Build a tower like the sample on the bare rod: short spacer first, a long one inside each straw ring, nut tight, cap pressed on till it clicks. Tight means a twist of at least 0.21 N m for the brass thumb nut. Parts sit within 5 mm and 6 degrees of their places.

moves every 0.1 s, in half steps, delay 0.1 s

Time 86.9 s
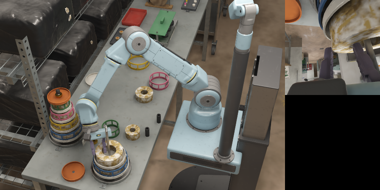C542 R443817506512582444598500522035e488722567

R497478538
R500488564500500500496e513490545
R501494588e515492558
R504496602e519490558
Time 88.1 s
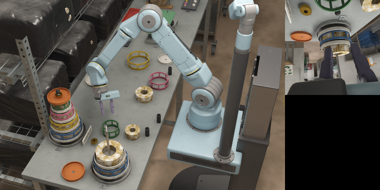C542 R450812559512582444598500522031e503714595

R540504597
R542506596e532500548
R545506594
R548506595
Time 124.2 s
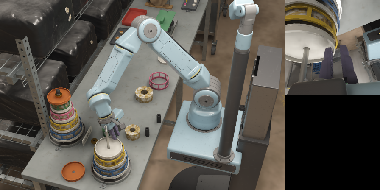C542 R463810521526595485553499585013e498713573

R512500552498498496500
R517510575497494495526
R520518589494492494500
R525520593494492492500e510504562
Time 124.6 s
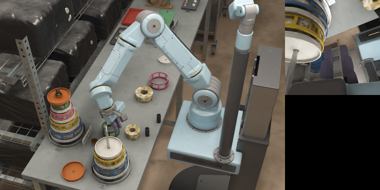C542 R466810532528595484552499586015e502711579

R525522593495492491500e509508563
R524524596495492491500
R523524594495492491500
R524524596497492490500
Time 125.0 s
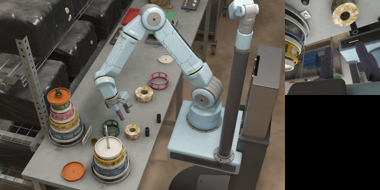C542 R471814553535592482546500589039e504712592

R521526595497490490500
R522526593497490490500
R523526594495492491500
R523526594495492491500e507524555
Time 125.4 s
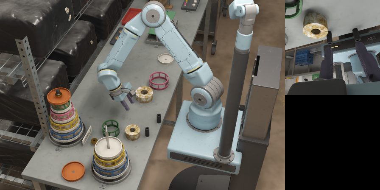C542 R476820574543589482540499592039e506715603

R522526597497492490500e507526555
R523526594497492490500
R523526590497492490500
R521526586498492492500
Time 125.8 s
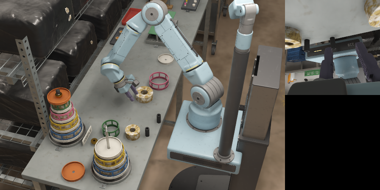C542 R481826595550585482534500594039e507721615

R516522569499494494500
R512514548
R506508524
hold
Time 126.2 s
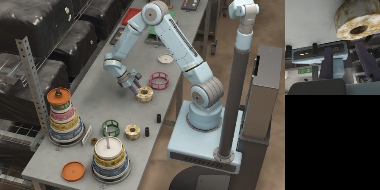C542 R485830610555582482530500595039e508725621

R498500501
hold
R502502499
R517514493500498500500
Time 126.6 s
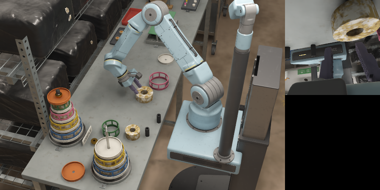C542 R485831611555582483530500595039e508725622

R531526490
R526530493e499514514
R512530496
R504530500
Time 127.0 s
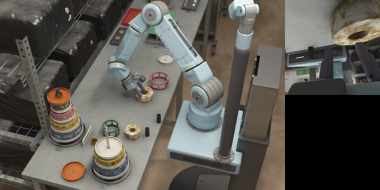C542 R490835610555582483529500596039e508727623

R503524501
R501514502
hold
hold
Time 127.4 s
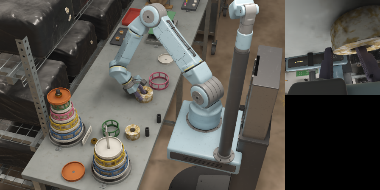C542 R490840610555582483530500596039e506730625

hold
R500498500500500500485
hold
hold
hold
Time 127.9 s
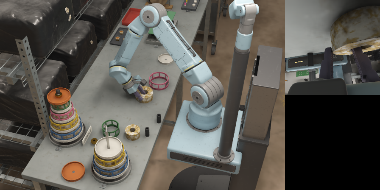C542 R490840610555582483530500596031e506730625

hold
hold
R499488498
R498466492500500500490
R492440477
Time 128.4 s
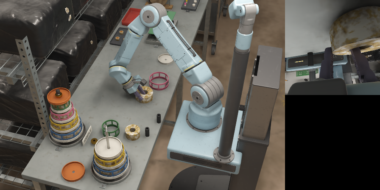C542 R490839610555582483530500596030e506729625

R486422457
R481416442
R478416433e519454451
R476422429e517462455
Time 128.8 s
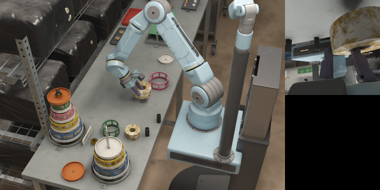C542 R487821599555582483529500596030e512716613

R477426426e511466453
R474428421
R473430419
R472434417
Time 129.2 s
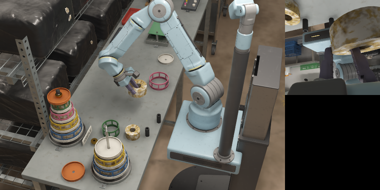C542 R482807585555582483529500596030e513711605

R473438415
R472442413
R470444414
R471446411e483502468
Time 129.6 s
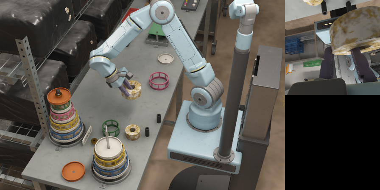C542 R476793566555582484529500596030e513707595

R472450409
R469456408
R467460404
R468462401
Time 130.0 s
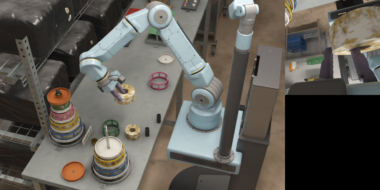C542 R469781546555582484529499596030e508708587

R467466400
R467472400
R467478400
R467484400e450538448
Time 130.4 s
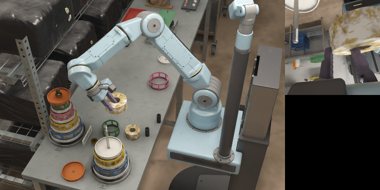C542 R462774524555582483529500596030e499712576

R466492402
R471498416
R480500433
R488500461
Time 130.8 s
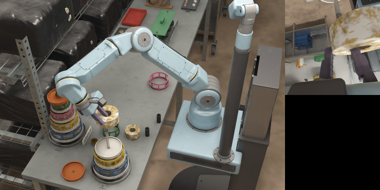C542 R455771503555582483529500596030e489721563

R493500488
hold
hold
hold
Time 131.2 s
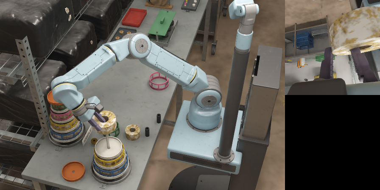C542 R453771498555582483530500596030e487723559

R500516500
R501536502502500499500
R499554503501500497500
R498566501501500497500
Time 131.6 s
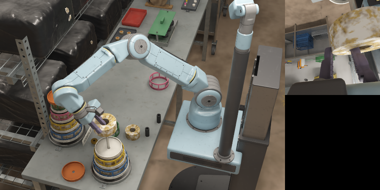C542 R453777498555582483530499596030e486724559

R500576500
R503578501e479526507
R502576504e478528509
R499570503
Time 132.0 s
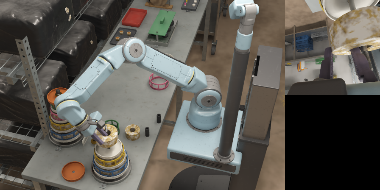C542 R454793498556581484529499596030e482729560

R501556502
R501542502
R499528503
R500518500
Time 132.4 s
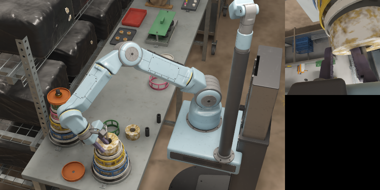C542 R454805498556581484530499596030e478734560

R500508500
hold
hold
hold
R499500498500500500510
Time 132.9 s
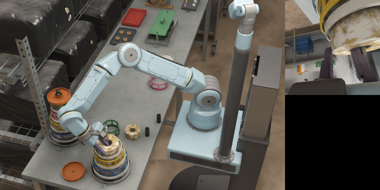C542 R453807498556581484529499596030e478735560

R498500496500500500504
hold
hold
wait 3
R502480499
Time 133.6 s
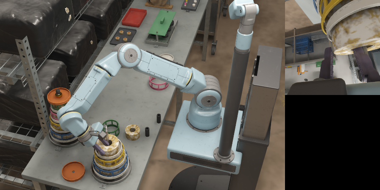C542 R453807498556581484530499596034e478735560

R504460498
R513448495
R526442489500498500497
R552436479500494500500
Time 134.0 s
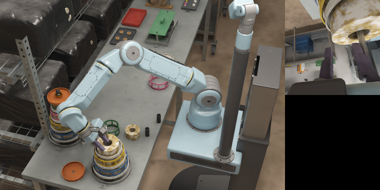C542 R454800498556581484529499596033e480732560

R574436472500488500500e539454493
R583444469500486500500e542454494
R590448473500486500500e546452494
R594458482500486500500
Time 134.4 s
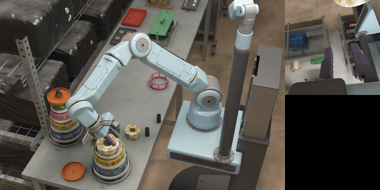C542 R469786492557581488522499598031e489721558

R591472492500488500500
R577492509500490500500
R560512527500490500500
R539536547499490498500
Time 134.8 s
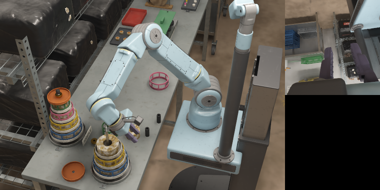C542 R488780490557582493513499599031e500712559

R522554567499488498500
R505564579500486500500
R496570582500486500500e484512538
R489572583500486500500e476520540
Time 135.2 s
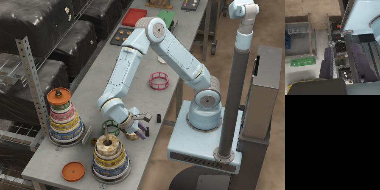C542 R494791504558582498504500600031e502710565

R484572585500486500500e474522536
R485568583501486502500e475522534
R484570585501486502500
R487570586500486500500
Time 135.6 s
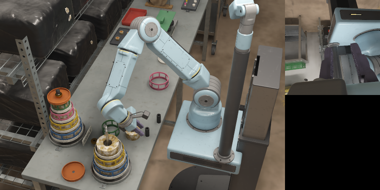C542 R491807522558582504494500600031e496714573

R491568586500486500500
R499564584501486502500
R507556582501486502500
R515542567501490502500
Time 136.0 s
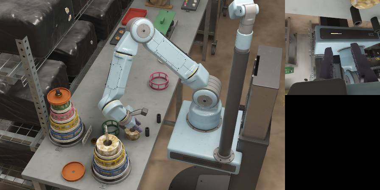C542 R489822541557582510483500599031e491720581

R518528547
R512514523502498499500
Re499504507
R500500500
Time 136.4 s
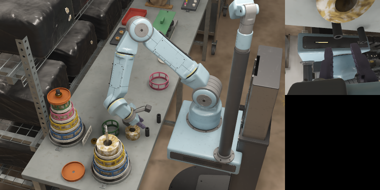C542 R493829552556582513478500598031e491722586

hold
R503500501
R518510504
R531522506
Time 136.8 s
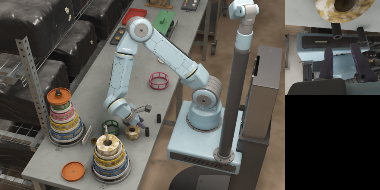C542 R493829552556582513478500598031e491722586

R525528505
R514528504
R505526504501500502500
R502522504
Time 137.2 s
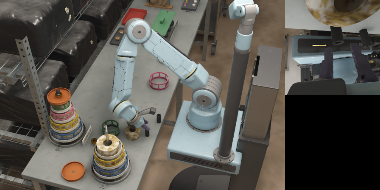C542 R498834554556582513478500598031e488724586

R499514503
hold
hold
hold
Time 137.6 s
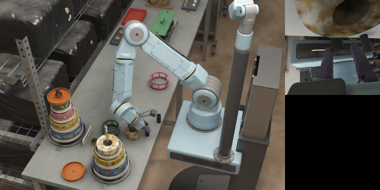C542 R498838554556582513478499598031e487726586

R500500500500500500481
hold
hold
hold
hold
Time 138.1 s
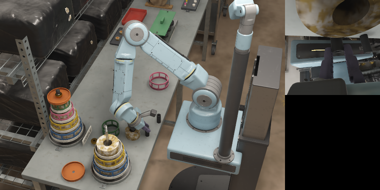C542 R498838554556582513478499598019e487726586

hold
R500486500
R497464499500500500490
R489440497
R478420493e548452506
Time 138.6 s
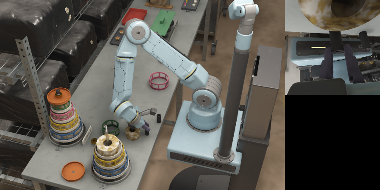C542 R498834554556582513478499598019e489724586

R465408489
R455408483
R447410476
R445414473
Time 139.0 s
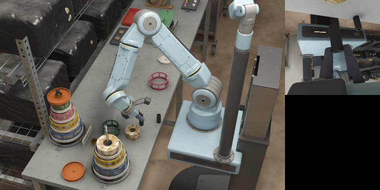C542 R491815552555582513478499598019e500713585

R442418467
R440422459
R440426455e487506480
R440428450e479512477
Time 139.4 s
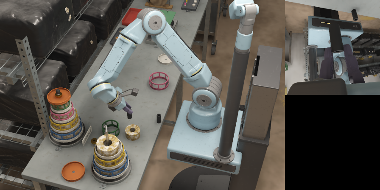C542 R478797545556582513478499598019e502710580

R441430445
R444434437
R447440431
R449446425
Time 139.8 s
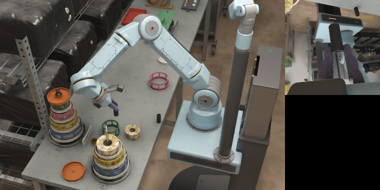C542 R465781533556582513478499598019e497713573

R455454420
R460462417
R467474425
R475490441
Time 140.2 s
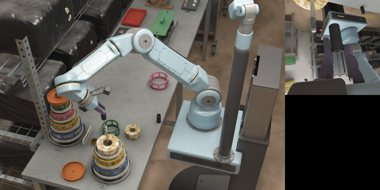C542 R455770515556582513478499598019e490720559

R485498463
R493500483
hold
hold
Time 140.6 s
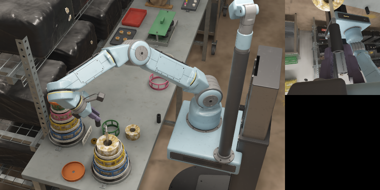C542 R452768507556582513478499598019e486725551

hold
R510502502
R526502507
R532502510
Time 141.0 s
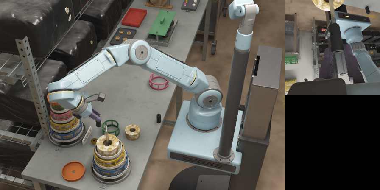C542 R453768507556582513478499598019e487725551

R529506507
R520510503
R507510501
R500512500
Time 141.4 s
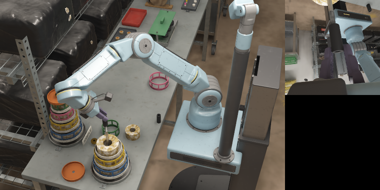C542 R459770508556582513478499598019e490721556

R500516500
R500526500
R500540500
R500558500
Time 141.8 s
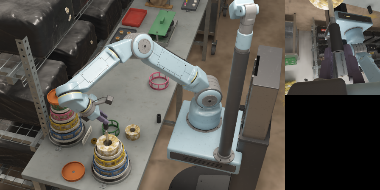C542 R459775508556582513478499598019e489721556

R500570500
R500576500
R500578500
R500572500
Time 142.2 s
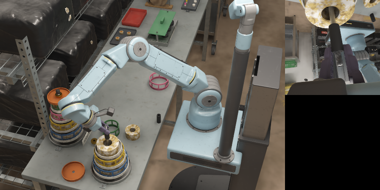C542 R459790508556582513478499598019e485725557

R498560501
R500544500
R500530500
R500516500
